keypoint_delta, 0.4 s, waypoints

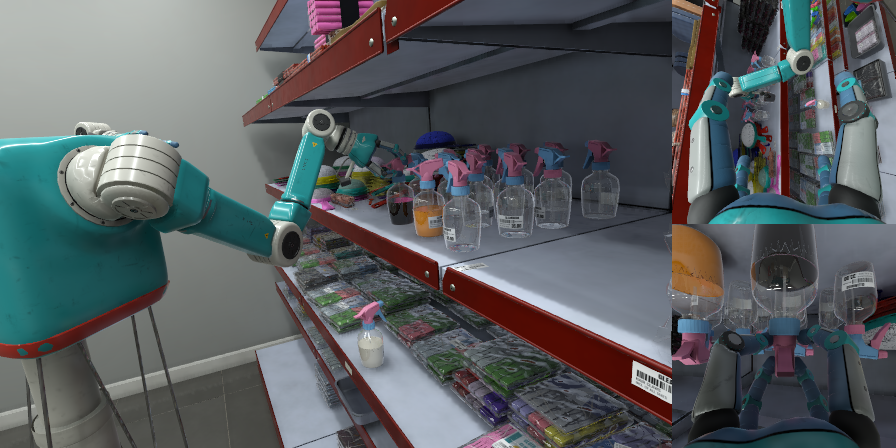R 145 84 950, 86 50 8, 29 -61 73, 29, tips 0 -23 122, 28 0 122, 0 19 122, -17 0 122. L -459 5 988, 85 36 -38, -51 42 -75, 126, tips 0 73 123, 73 0 123, 0 -73 123, -73 0 123. Camera 599, -2 22 98, 99 11 0

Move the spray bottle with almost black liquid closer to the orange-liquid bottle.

R500506500499503496502498502t500498500i502500500m500502500r498500500 L500500500499500500499500500
